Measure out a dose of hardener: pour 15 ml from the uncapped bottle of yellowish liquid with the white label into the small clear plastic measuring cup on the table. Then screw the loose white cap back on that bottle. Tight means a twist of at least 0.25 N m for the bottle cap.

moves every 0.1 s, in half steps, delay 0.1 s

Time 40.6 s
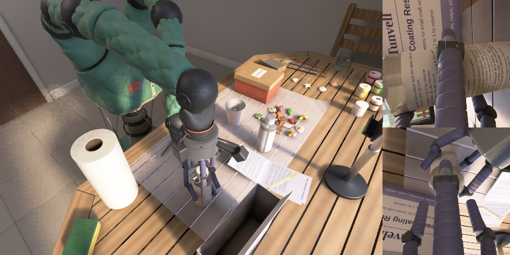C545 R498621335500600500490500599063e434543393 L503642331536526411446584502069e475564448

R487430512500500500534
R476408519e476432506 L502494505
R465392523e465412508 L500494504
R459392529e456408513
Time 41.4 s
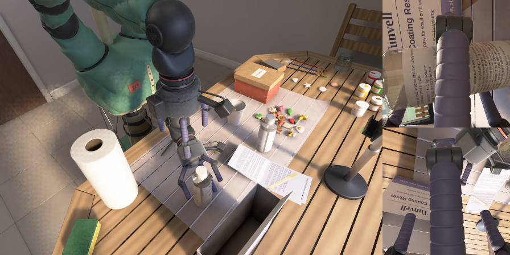C545 R489595340501600499490501599102e423520396 L503642332536526411445583502102e475564448

R490482509 L476480563
L466470583
L460458598
L460450598
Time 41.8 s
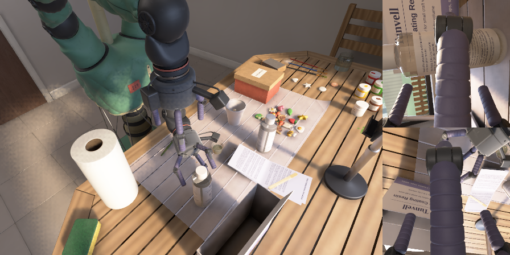C545 R488592341500600500490500599102e421516397 L499639342536526411445583502102e477556451

L463448591
L468456571
L478466552
L486478531
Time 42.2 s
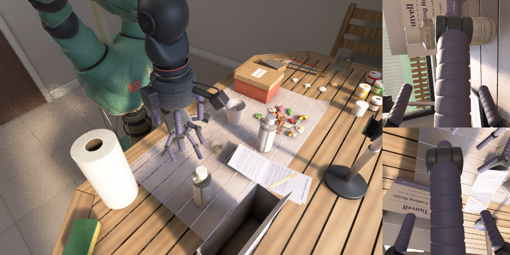C545 R488592342500600500490500599102e421516397 L493632356536526411445583502102e477542457

L494486517
hold
hold
hold
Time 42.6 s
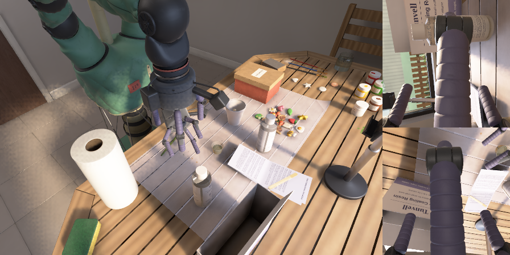C545 R488592341500600500490500599102e421516397 L491630359536526411445583502102e477539459

hold
hold
hold
R499496502
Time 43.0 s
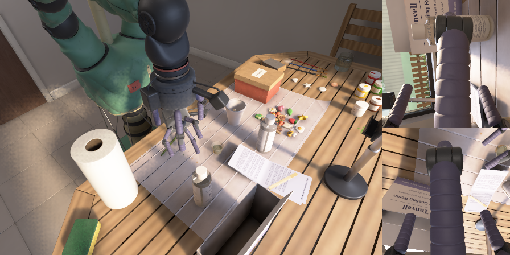C545 R488592341500600500490500599102e421516397 L491630359536526411445583502102e477539459

hold
hold
R501496503 L501496503
hold
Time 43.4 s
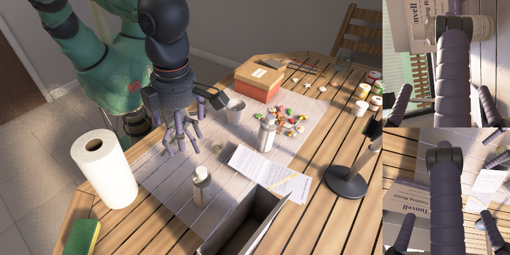C545 R488592341500600500490500599102e421516397 L491630359536526411445583502102e477539459

hold
hold
hold
hold
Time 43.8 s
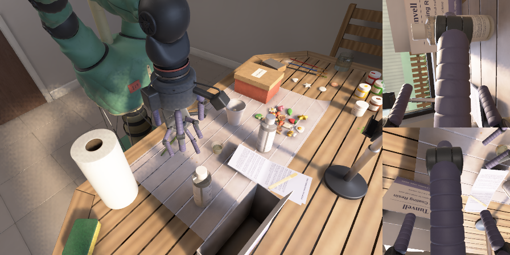C545 R488592341500600500490500599102e421517397 L492630359536526411445583502102e477539459

hold
hold
hold
hold
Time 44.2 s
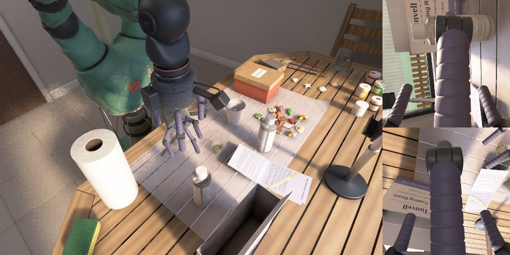C545 R488592341500600500490500599102e421517397 L492630359536526411445583502102e477539459

hold
hold
hold
hold
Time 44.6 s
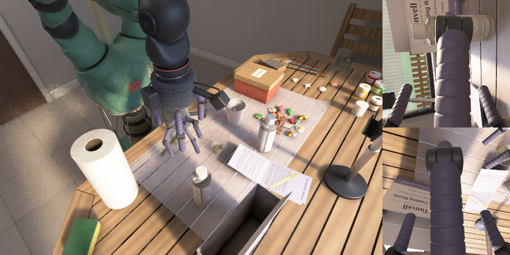C545 R488592341500600500490500599102e421517397 L492630359536526411445583502102e477539459

hold
hold
hold
hold
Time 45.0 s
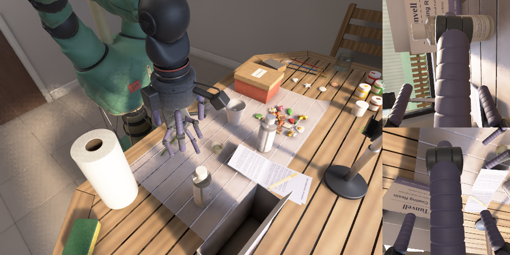C545 R488592341500600500490500599102e421517397 L491630359536526411445583502102e477539459

done
